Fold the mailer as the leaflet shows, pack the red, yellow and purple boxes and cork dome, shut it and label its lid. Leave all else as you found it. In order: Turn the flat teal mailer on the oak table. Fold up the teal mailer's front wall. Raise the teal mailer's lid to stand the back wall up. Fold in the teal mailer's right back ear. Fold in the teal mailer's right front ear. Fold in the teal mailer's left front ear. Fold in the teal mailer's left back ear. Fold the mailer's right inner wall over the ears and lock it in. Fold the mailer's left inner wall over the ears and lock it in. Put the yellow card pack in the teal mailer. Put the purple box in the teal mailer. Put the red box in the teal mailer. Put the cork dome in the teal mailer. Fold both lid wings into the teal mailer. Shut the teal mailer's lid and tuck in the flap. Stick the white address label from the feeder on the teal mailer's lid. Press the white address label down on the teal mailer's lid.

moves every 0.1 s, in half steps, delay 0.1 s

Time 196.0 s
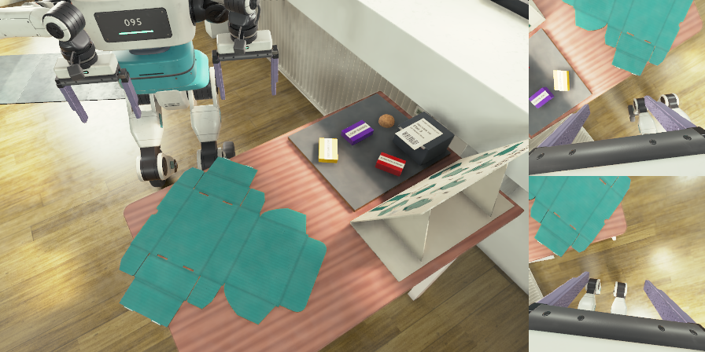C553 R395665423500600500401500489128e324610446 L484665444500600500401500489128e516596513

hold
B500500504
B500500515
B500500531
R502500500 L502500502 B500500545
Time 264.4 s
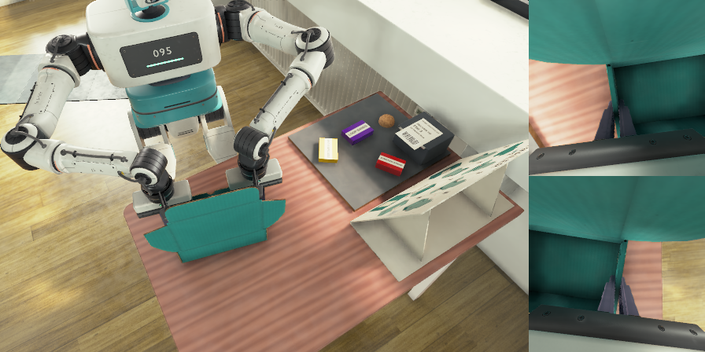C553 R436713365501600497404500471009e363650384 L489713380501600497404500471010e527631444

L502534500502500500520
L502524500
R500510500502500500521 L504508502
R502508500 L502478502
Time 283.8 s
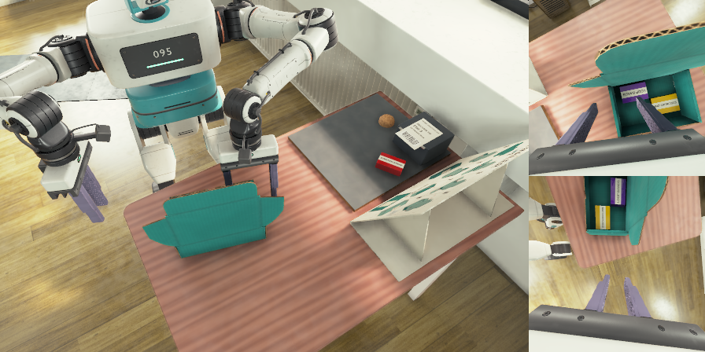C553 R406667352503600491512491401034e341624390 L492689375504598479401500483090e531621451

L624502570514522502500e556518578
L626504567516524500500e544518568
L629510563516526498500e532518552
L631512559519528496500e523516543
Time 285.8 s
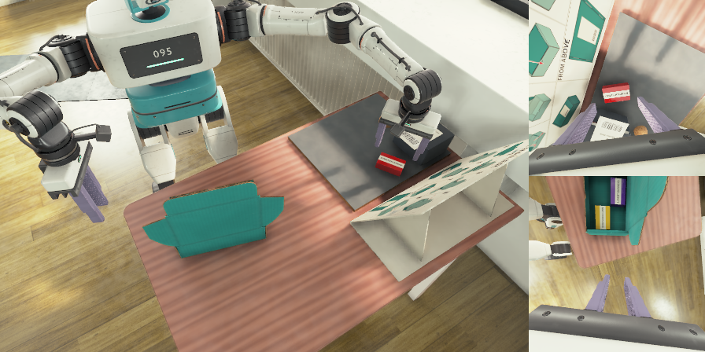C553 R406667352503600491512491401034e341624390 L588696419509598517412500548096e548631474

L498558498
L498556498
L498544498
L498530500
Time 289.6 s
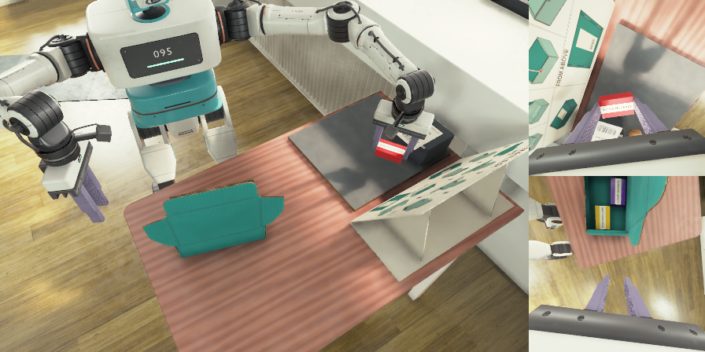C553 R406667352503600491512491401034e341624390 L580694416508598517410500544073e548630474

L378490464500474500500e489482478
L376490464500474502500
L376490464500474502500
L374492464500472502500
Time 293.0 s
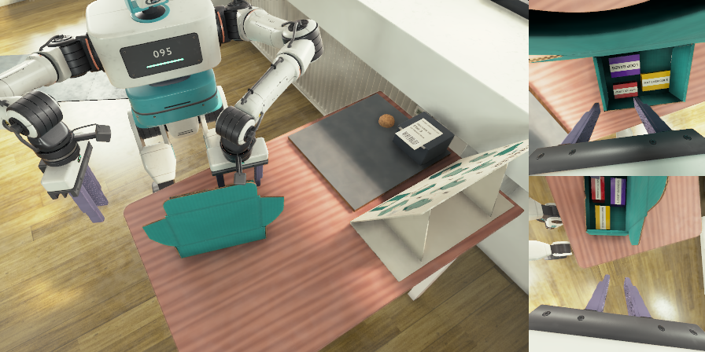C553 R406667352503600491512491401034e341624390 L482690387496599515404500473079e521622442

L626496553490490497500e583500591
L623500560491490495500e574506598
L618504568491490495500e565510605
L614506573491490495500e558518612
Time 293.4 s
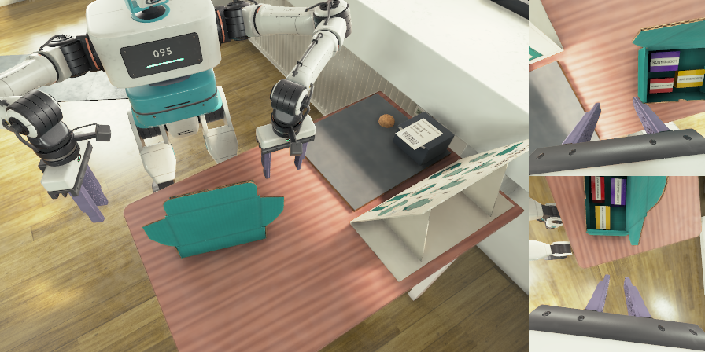C553 R406667352503600491512491401034e341624390 L510689398497600507406500466076e540622463

L611508579491490495500e549526617
L608510585491490495500e539532622
L606512586489488493500e527538622
L606512586489488493500e515544619
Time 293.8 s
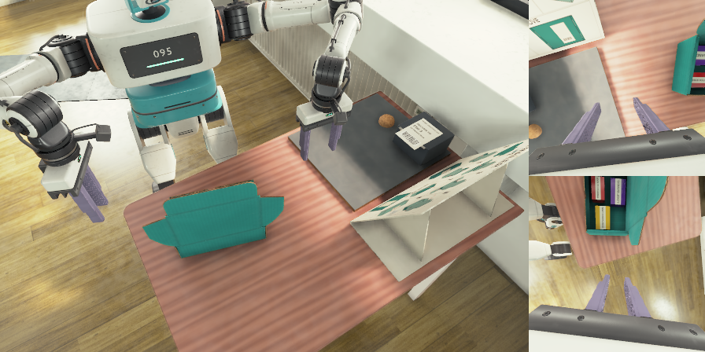C553 R406667352503600491512491401034e341624390 L534690415500600498409499459076e551628489

L606510586491490493500e504546611
L606512586491490493500
L606512588491490493500
L608510589491490493500
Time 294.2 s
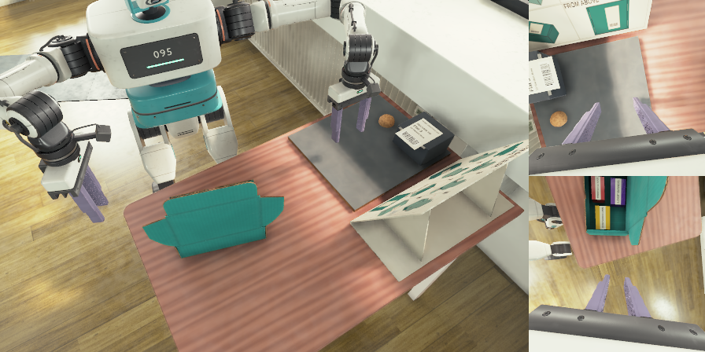C553 R406667352503600491512491401034e341625390 L558693434506599489413500452076e553638515

L608510587491490493500
L606512586491490493500
L602512584493490493500
L586508570495490493500
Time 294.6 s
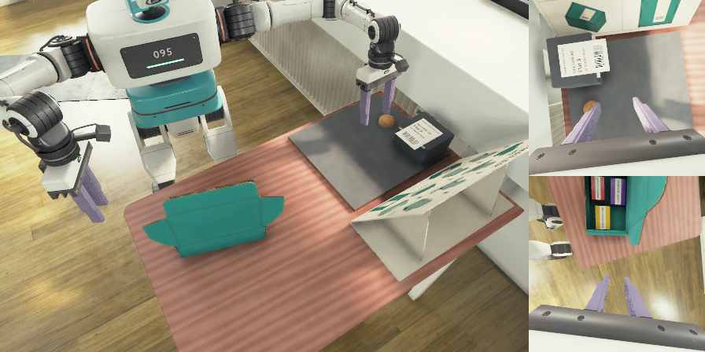C553 R406667352503600491512491401034e341625390 L581696453511598482416499445076e548649533

R500500500 L560506550495492495500e487520521
L531502524
L511500506
hold
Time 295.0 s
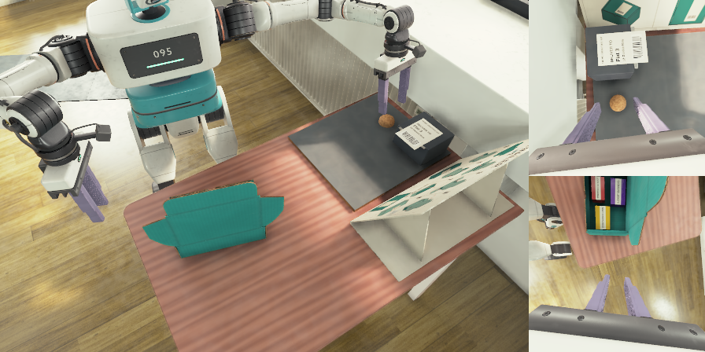C553 R406667352503600491512491401034e341624390 L595697464514597479419499441076e545653538

hold
hold
L498524500500500500494
L498548498
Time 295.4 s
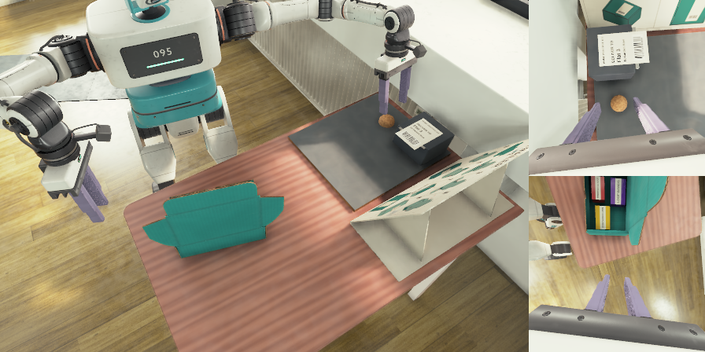C553 R406667352503600491512491401034e341624390 L595697464515597479419500441076e545653538

L500562498
L498564498
L498544498
L500520500
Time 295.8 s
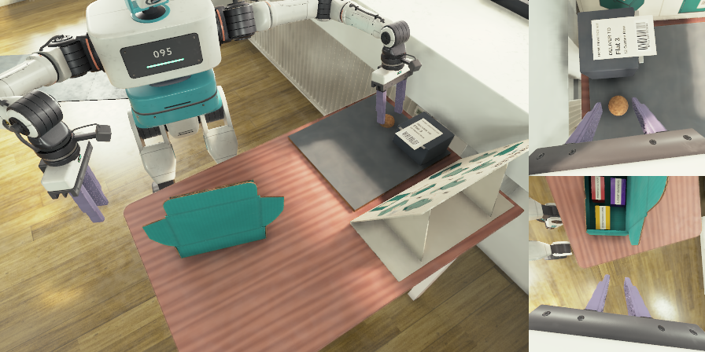C553 R406667352503600491512491401034e341624390 L595709464515597479419500441070e544653540

L500506500
hold
hold
L500500500500500500477
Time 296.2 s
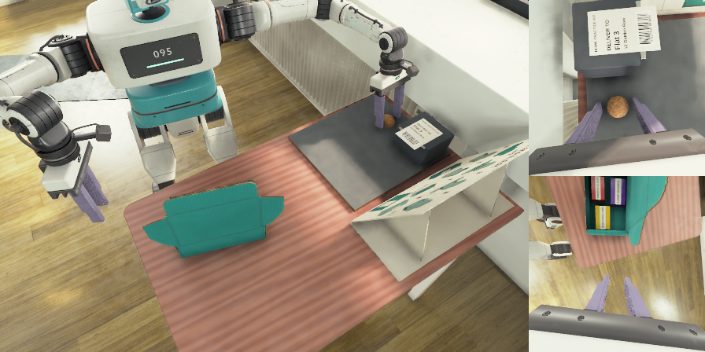C553 R406667352503600491512491401034e341624390 L595712464515597479419499441070e544653540

hold
hold
hold
hold
hold
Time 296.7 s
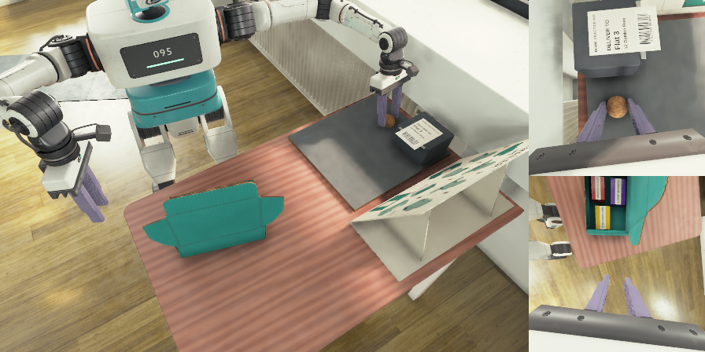C553 R406667352503600491512491401034e341624390 L595712464515597479419499441049e544653540

L500496500
L500482500
L500462498
L500432498e505500491
L500414500e510498481
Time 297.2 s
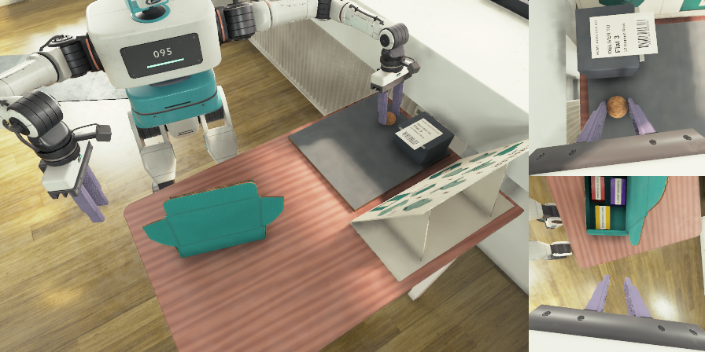C553 R406667352503600491512491401034e341624390 L595708464515597479419499441049e544653540

L500438500
L500478500
hold
hold
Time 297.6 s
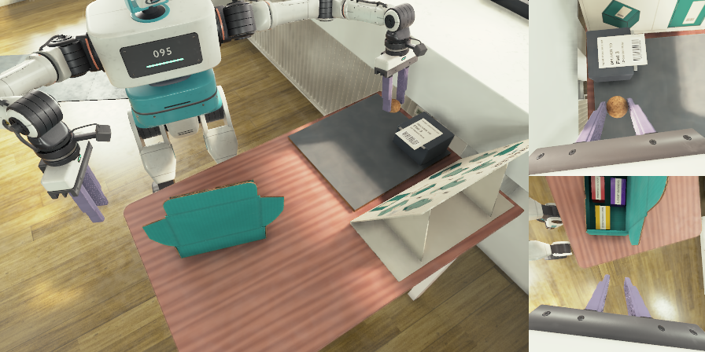C553 R406667352503600491512491401034e341624390 L595695463515597479419499441049e545653537

L477500477500502500500
L450496451500506500500
L426494430500508498500
L412494418500508500500
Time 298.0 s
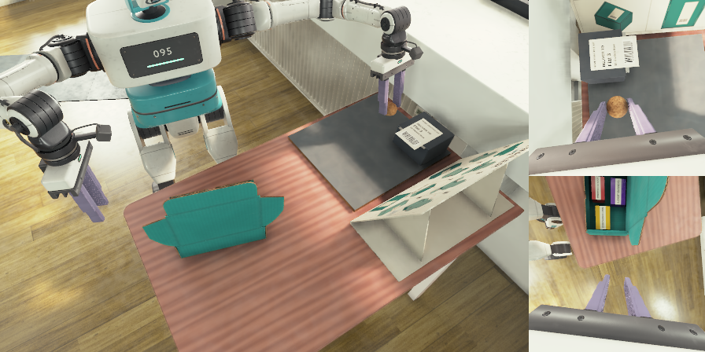C553 R406667352503600491512491401034e341624390 L590695458514597479418500443049e546651536

L405494411500508502500
L405494411500510502500
L405492411500510500500
L405492411500510500500
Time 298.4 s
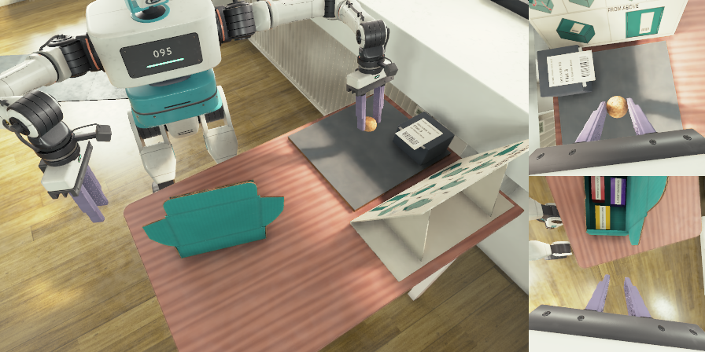C553 R406667352503600491512491401034e341624390 L570694440513597478415500448049e550645527

L405492409500510502500
L405494411498510502500e509452414
L405494411498510502500
L407490411498510502500
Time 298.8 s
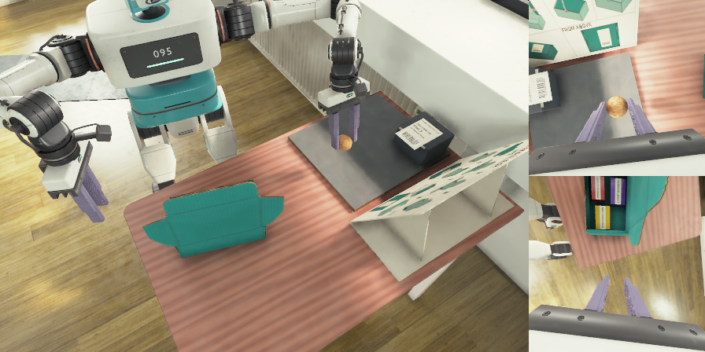C553 R406667352503600491512491401034e341624390 L548693420512597478411501454049e553636509

L405492411500510502500
L404494413500510500500
L402494417498510500500e469464397
L400496418498510502500e460468400
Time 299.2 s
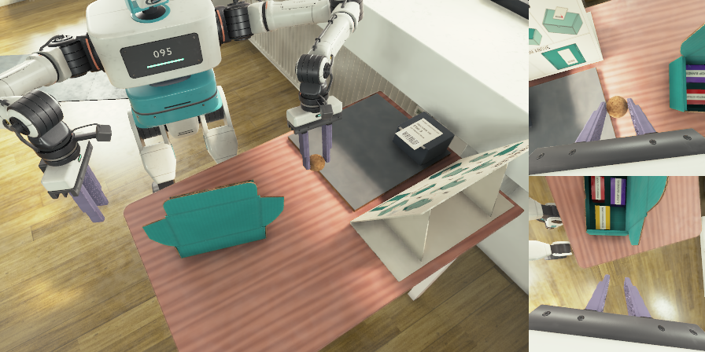C553 R406667352503600491512491401034e341624390 L527691401510597477408501461049e550627485

L397496422498508502500e452476401
L392498428498508500500e444480404
L390500433498508500500
L387502435498506502500
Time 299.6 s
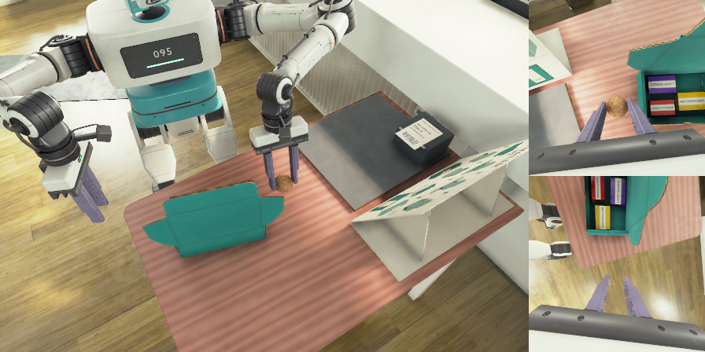C553 R406667352503600491512491401034e341624390 L504690384509597476406500467049e539621463

L387502437500506502500
L385502441500506500500e415494422
L384504443498506500500e408494430
L387506441
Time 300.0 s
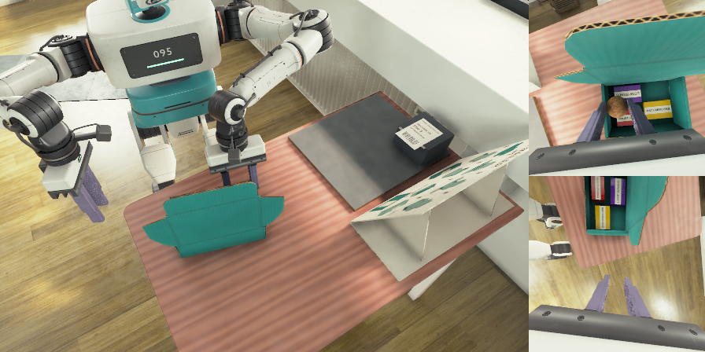C553 R406667352503600491512491401034e341624390 L479691371507597477404500471049e522620444

L392524444498504502500
L405546451498504500500
L442572468498504500500
L477588487e480540483
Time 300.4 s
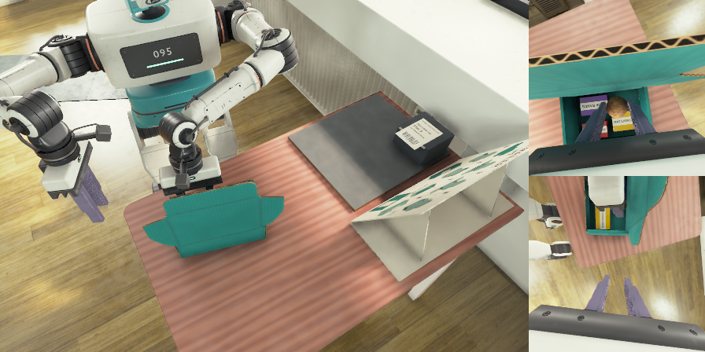C553 R406667352503600491512491401034e341624390 L455696359507597476404500474049e501624431

L501574496
L502548500
L502528500
L502516500500500500506
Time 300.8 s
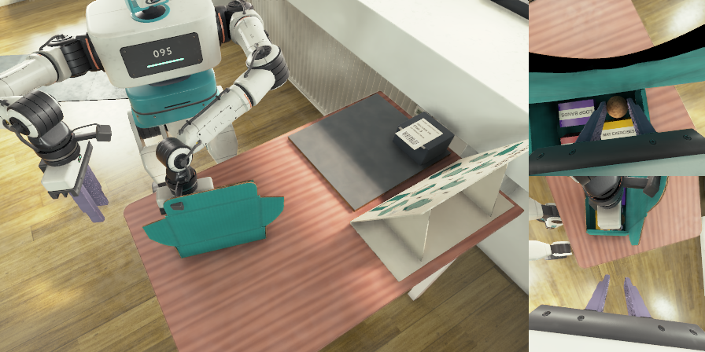C553 R406667352503600491512491401034e341624390 L452711358507597475403500475049e498632428

L502508500
hold
hold
hold
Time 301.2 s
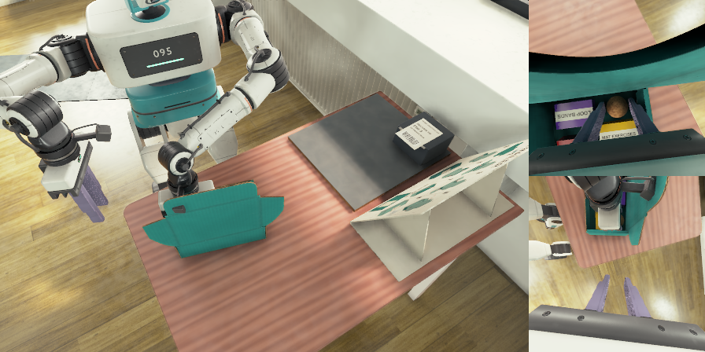C553 R406667352503600491512491401034e341624390 L453714358507597475403500475055e498633428

hold
R510498497 L499468504
R521496497500502500500 L499434506
R529494496502504500500 L505406511500506500500e510450513
R535494492502506500500 L516396514502516498500e520444521
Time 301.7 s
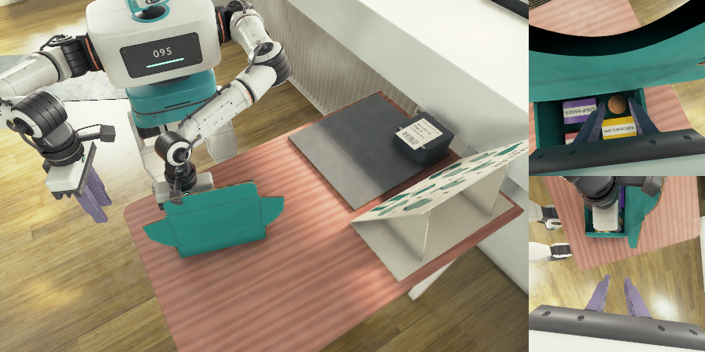C553 R409666352503600492511491401034e343624389 L453704359506597475403500475055e499630429

R537494491502506500500 L542402518506536497500e537454527
R537492491500506500500 L566422521511554493480
R539494491500506500500 L580440520511564491500
R537494491500506500500 L584448519511568491500
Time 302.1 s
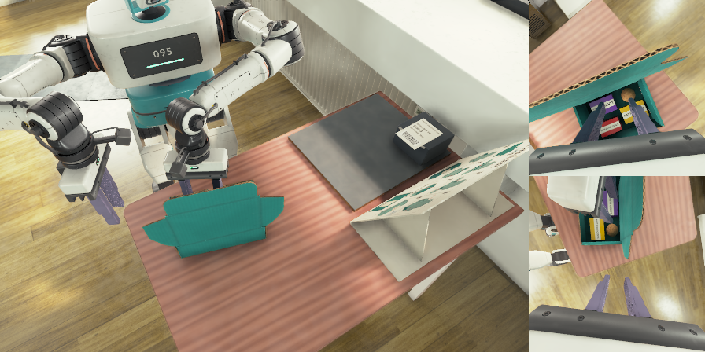C553 R417665350502600493506493400034e352622388 L463685363503598479400504506051e507620435

R537494493502506500500 L587450517513570492500
R537492493502506500500 L585450517513570492500
R537492491 L584452519511570491500e522486519
R537494491500504500500 L586452519511570491500
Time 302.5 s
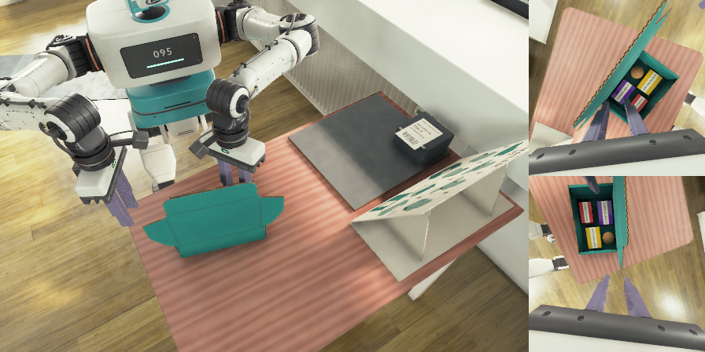C553 R426663348502600494502494400034e362621388 L482673366499599487417506556035e516619440

R539494491500506500500 L586450509511568491500
R537494491500506500500 L579452494511564491500
R529494494500504500500 L552464470507546493500
R519496494500504500500 L522478456503522494500
